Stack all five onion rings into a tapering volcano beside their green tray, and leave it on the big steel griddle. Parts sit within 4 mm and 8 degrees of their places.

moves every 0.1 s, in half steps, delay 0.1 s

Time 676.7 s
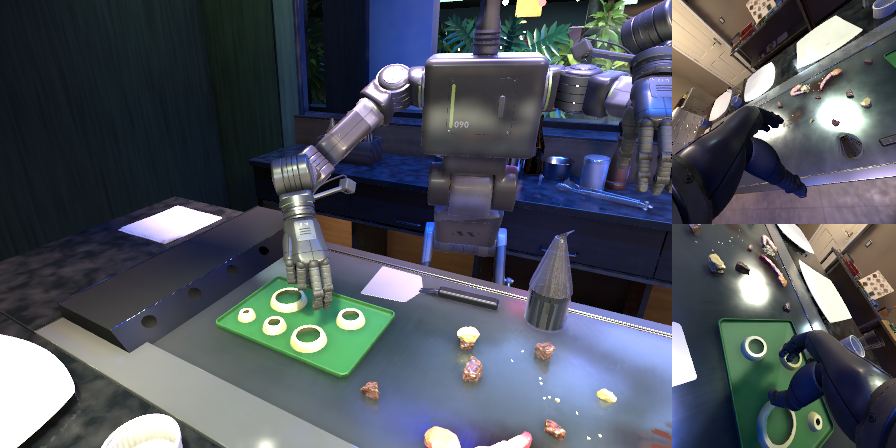C524 R490602418500600500526500403054t515512624i524582626m506581625r490540564l478540558e483572516 L613545407500600500528500596096t515512623i521394624m504394625r487393622l472396602e687534451

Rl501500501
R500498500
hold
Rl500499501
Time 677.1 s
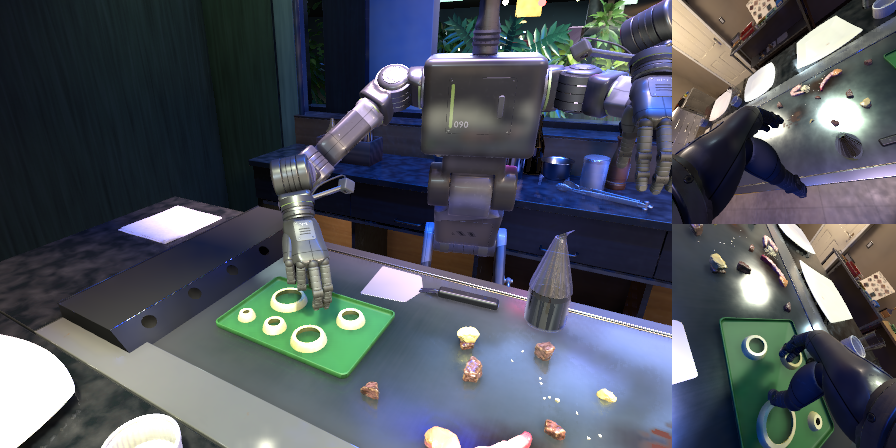C524 R490602418500600500526500404054t515512624i524582626m506581625r490541566l479540559e483572516 L613545407500600500528500596096t515512623i521394624m504394625r487393622l472396602e687534451

R500498503t500498500i500502500m500502500
R490496510t500492500i500507500m500508500
R479496518t500487500i500513500m500513500
R464500529
R455504537
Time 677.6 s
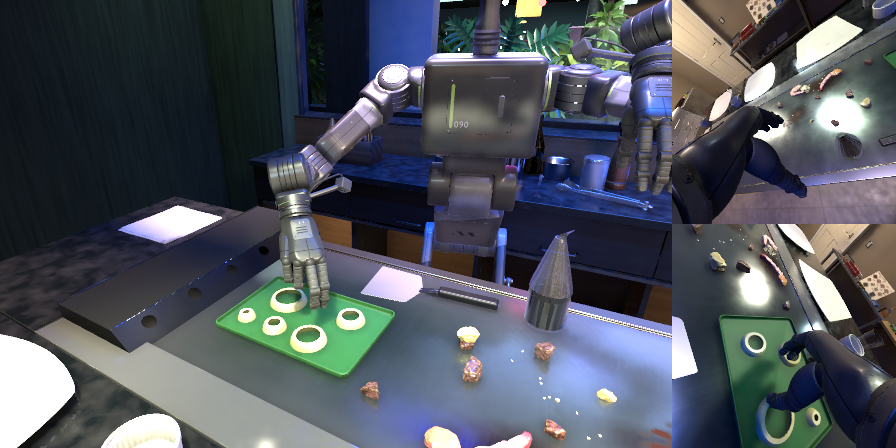C524 R487602421500600500526500404073t515503624i524591626m506591625r490540566l479539560e481572519 L613545407500600500528500596096t515512623i521394624m504394625r487393622l472396602e687534451

R451506538
R456508535
R469506525
R480504517
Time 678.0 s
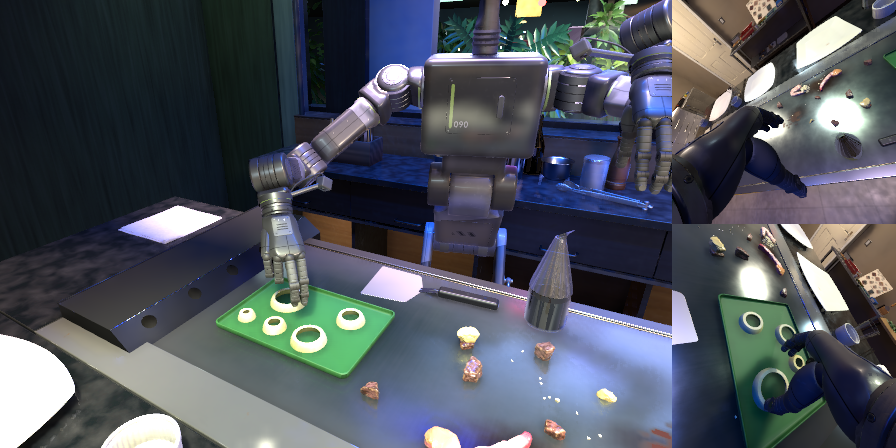C524 R477604428500600500526500404081t515499624i524595626m506594625r490540566l479539560e478572526 L613545407500600500528500596096t515512623i521394624m504394625r487393622l472396602e687534451

R491502509
hold
hold
hold
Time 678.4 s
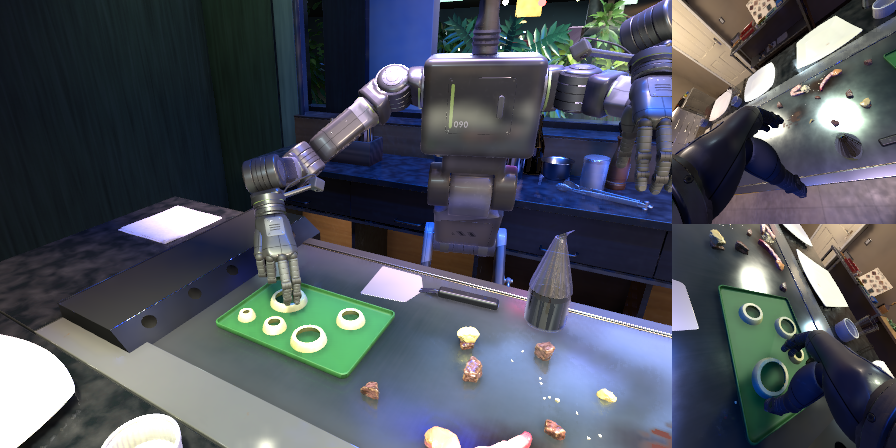C524 R475605429500600500526500404081t515499624i524595626m506594625r490540566l479539560e477572527 L613545407500600500528500596096t515512623i521394624m504394625r487393622l472396602e687534451

R500508503
R496518505
R499524506
R500520503t500504500i500498500m500497500
R501514502t500510500i500492500m500492500
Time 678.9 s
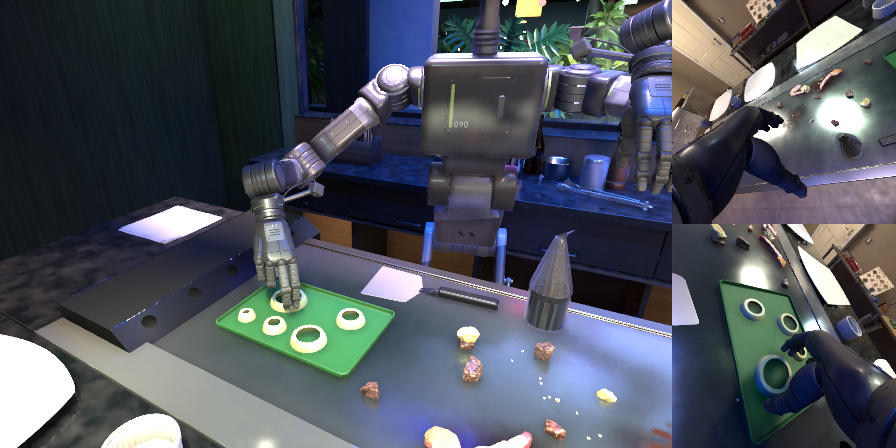C524 R475609430500600500526500404080t515499624i524595626m506594625r490540566l479539560e478573528 L613545407500600500528500596096t515512623i521394624m504394625r487393622l472396602e687534451

R501508502t500513500i500489500m500488500
Rt500506500i500489500m500494500
Rt500505500i500496500m500495500
Rt500504500i499500500m500499500
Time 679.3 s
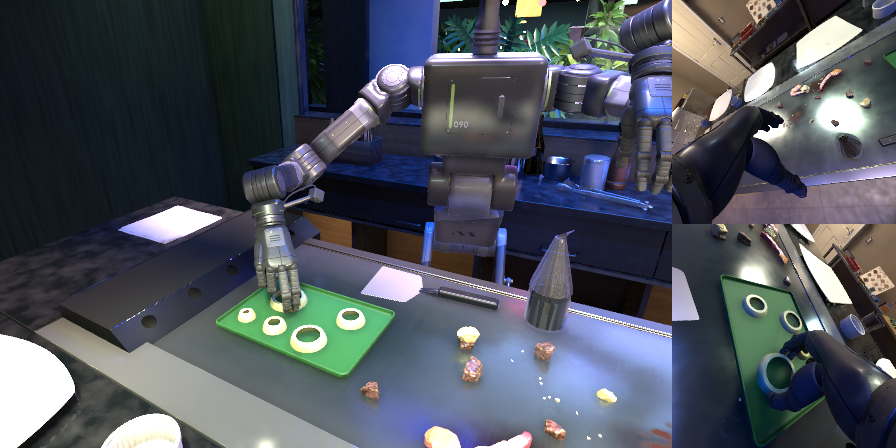C524 R475611430500600500526500404063t515507624i524585626m506585625r490540566l479539560e478574528 L613545407500600500528500596096t515512623i521394624m504394625r487393622l472396602e687534451

Rt500507500m500499500r500500497l501501498
R501496502i500499500
R504482499t500507500i500497500m500497500r500500497l501500497
R508468494t500506500i500496500r500500497l500500498
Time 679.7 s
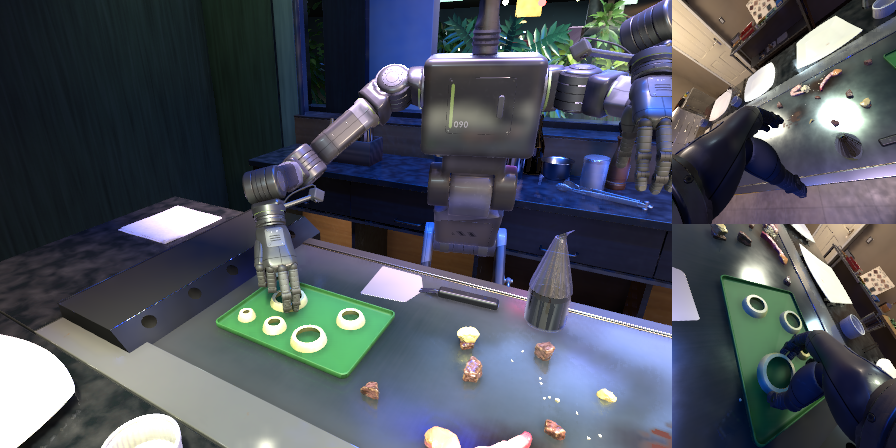C524 R475610430500600500526500404061t515510624i524586626m506586625r490540563l479539557e478574528 L613545407500600500528500596096t515512623i521394624m504394625r487393622l472396602e687534451

R526462481
R546466464m500496499r500501497l500500498
R565474450
R575482440
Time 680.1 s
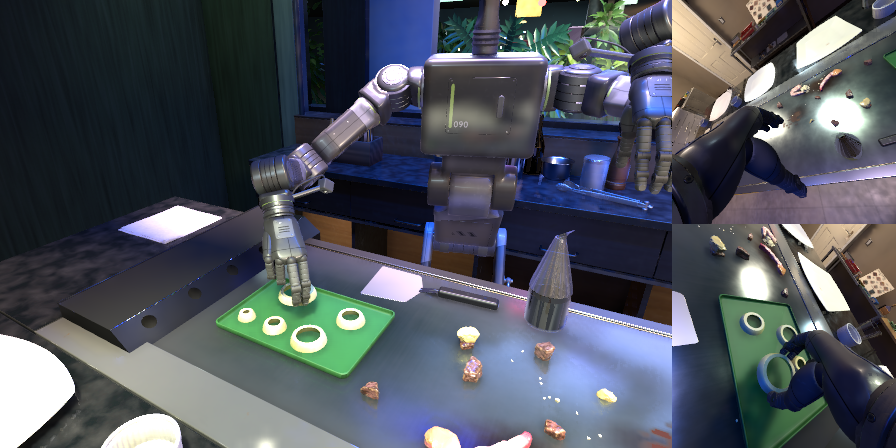C524 R484603423500600500526500404060t515509624i524585625m506585625r490541560l479539555e481572520 L613545407500600500528500596096t515512623i521394624m504394625r487393622l472396602e687534451

R582490435t501506500l500501499
R580494437
R581496438
R581500438
